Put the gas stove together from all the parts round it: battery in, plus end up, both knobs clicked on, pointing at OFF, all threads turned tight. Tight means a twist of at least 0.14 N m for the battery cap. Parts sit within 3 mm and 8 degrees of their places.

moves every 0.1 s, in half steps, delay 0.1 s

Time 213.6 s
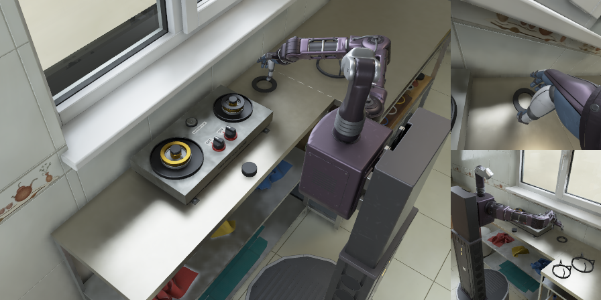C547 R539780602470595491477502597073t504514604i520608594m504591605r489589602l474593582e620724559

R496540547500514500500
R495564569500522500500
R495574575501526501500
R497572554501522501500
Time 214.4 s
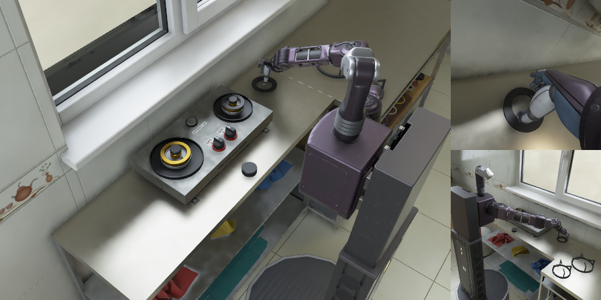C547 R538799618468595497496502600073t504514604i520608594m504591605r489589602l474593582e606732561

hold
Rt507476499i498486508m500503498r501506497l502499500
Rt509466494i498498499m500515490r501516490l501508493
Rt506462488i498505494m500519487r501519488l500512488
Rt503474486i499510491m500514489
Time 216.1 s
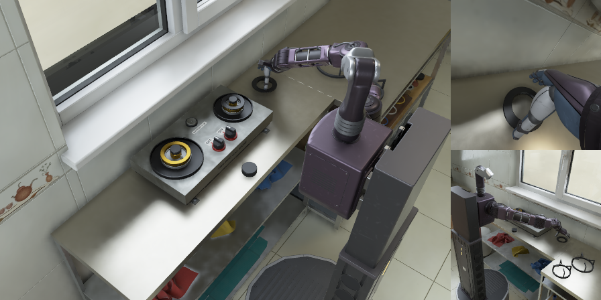C547 R538799618468595497496502600080t501489602i520605596m504606600r487608594l473594582e606732561

hold
hold
Rm500501500
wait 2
R501506499
R501514499
R501520499
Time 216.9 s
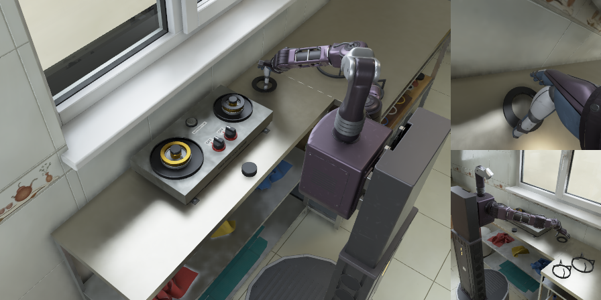C547 R539801618469595497496502600080t502490602i520608594m504611599r487608594l473594582e606732561

R501520499
R501520499501500501500
R500518497
R500514497
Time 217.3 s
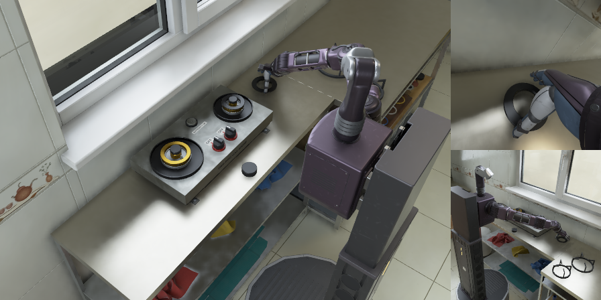C547 R539805618468595498496501600080t502490602i520608594m504611599r487608594l473594582e605734561

R500510497
R500506497
hold
hold
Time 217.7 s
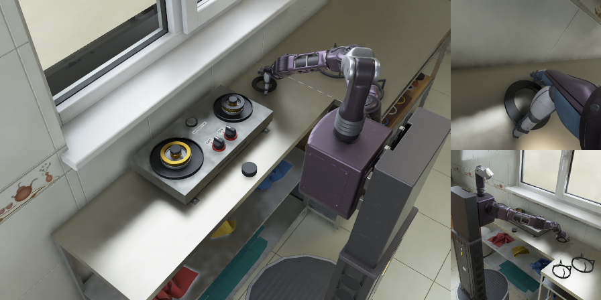C547 R539807618468595498496501600080t502490602i520608594m504611599r487608594l473594582e604735561

Rt500499500m500493503r501494503
Rt502510502m500487505r502488506
Rt504520502m500488504
Rt504522503m500492502r501492504
Rt498515501m500493502r501488505
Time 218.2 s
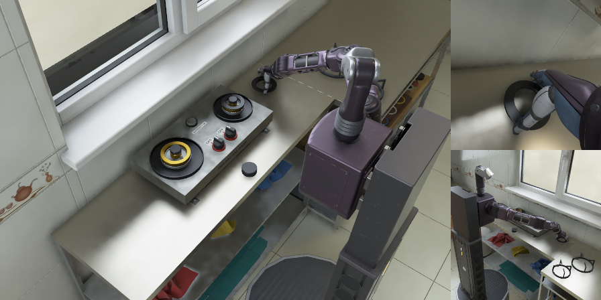C547 R539807618468595498496501600080t505496603i520608594m503602602r488602597l473594582e604735561

Rm500487503r502484506
Rt495512500m500483504r502483506
Rt498515501m500486503r501486505
Rt500518502m500489502r501489504
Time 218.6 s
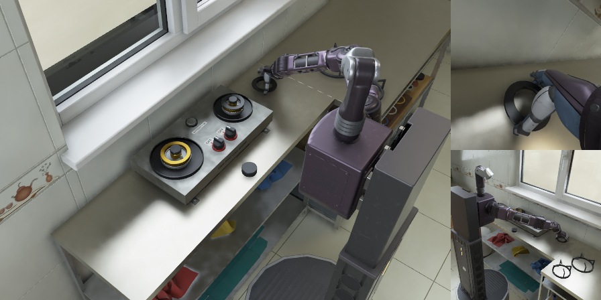C547 R539807618468595498496501600080t502492601i520608594m504598603r489598599l473594582e604735561

Rt502520503m499491502r500491504
hold
hold
hold
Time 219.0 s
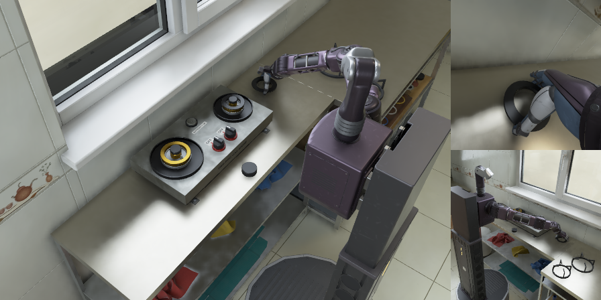C547 R539807618468595498496501600080t504492601i520608594m503598603r488598599l473594582e604735561

hold
R500500500
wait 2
R500502497
hold
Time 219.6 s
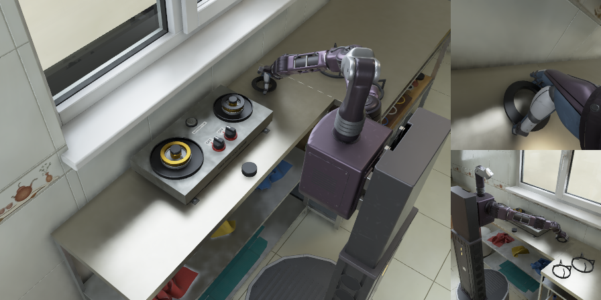C547 R539807618468595498496501600080t504492601i520608594m503598603r488598599l473594582e604735561

hold
R500500497497500500500
R502498496
R500496497
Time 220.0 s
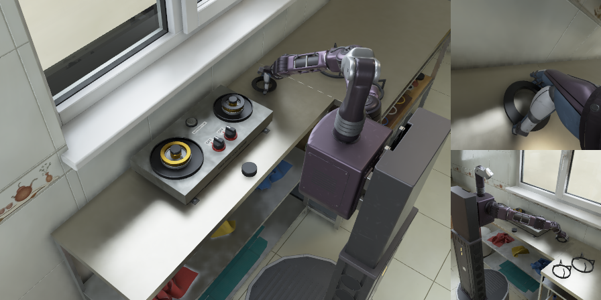C547 R539807618468595498496501600080t504493601i520608594m503598603r488599599l473594582e604735561

R500492497
R500490497
R500488497
hold
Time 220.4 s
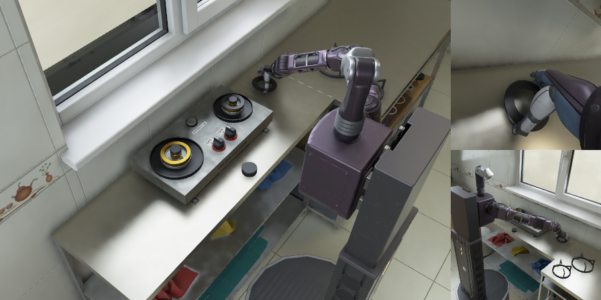C547 R539806618468595497496502600080t504493601i520608594m503598603r488598599l473594582e605734561

hold
R500496497
hold
hold
R503486494e504488502
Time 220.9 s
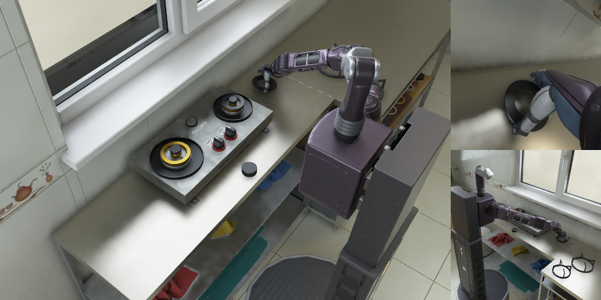C547 R539805618468595497496502600080t504493601i520608594m503598603r488598600l473594582e605734561

R508474488
R510456475501496501500
R510442461501494501500
R506426446500492500500
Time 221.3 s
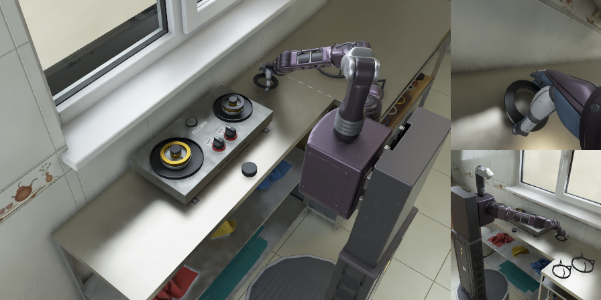C547 R540798614468595497494501600080t504493601i520608594m502598603r488598600l473594582e611730561

R496420436500490500500
R484422426500488500500
R473428419500488500500
R462436416499488499500
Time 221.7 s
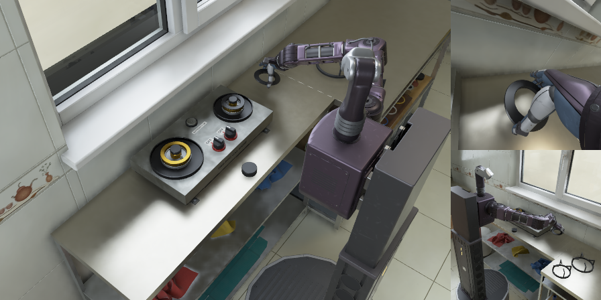C547 R538783600468595495487501599080t504493601i520608594m502598603r488598600l473594582e619726559

R453446416499486499500
R445454412499484499500e475484509
R442460412500484500500e467484511
R439464412500484500500e457486509
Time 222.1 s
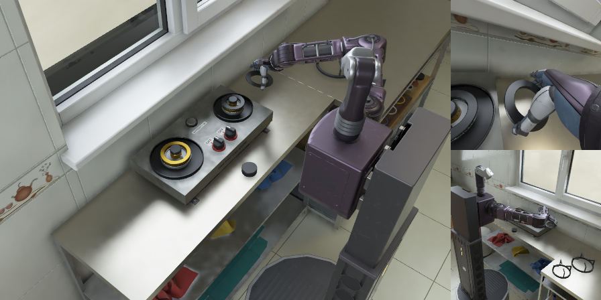C547 R528774584469595492477501597080t504493601i520608594m502598603r488598600l473594582e615723560

R438470413500484500500e450490510
R435472413500484500500e444488510
R435474413500484500500e437486508
R435476413499484499500e433490507
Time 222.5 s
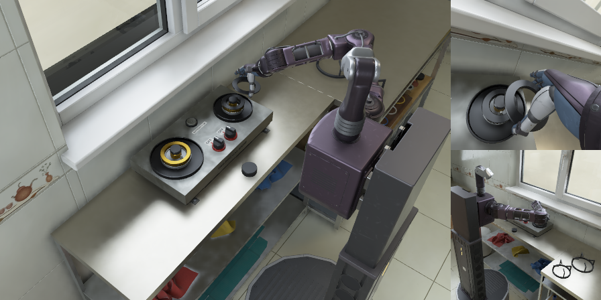C547 R515768567470595489467501594080t504493601i520608594m502598603r488598600l473594582e603720562

R435476413499484499500e426482502
R435478413500484500500e421464496
R434476415500484500500e418450490
R435476413499484501500e417444483
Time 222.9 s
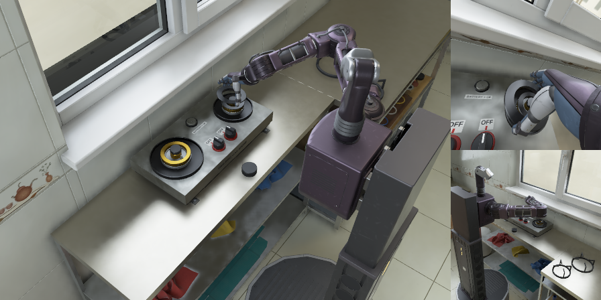C547 R502764550472595485457501590080t504493601i520608594m502598603r488598600l473594582e587714562

R436480415500486500500e418448477
R435480413500486500500e411450467
R432482413500484500500e411458462
R431484414500484500500e414472459
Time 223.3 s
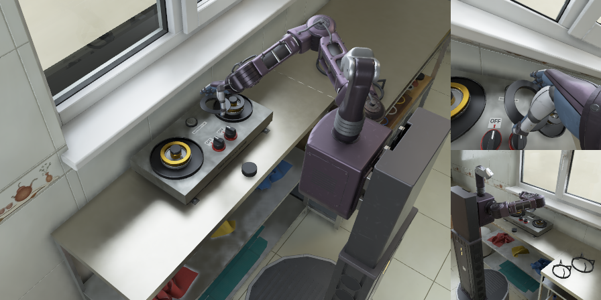C547 R491761535473595482449502586080t504493601i520608594m502598603r488598600l473594582e574707558

R434488415500486500500e419484458
R432496416500486500500e419496455
R429506416501486501500e420502451
R430522423501488501500
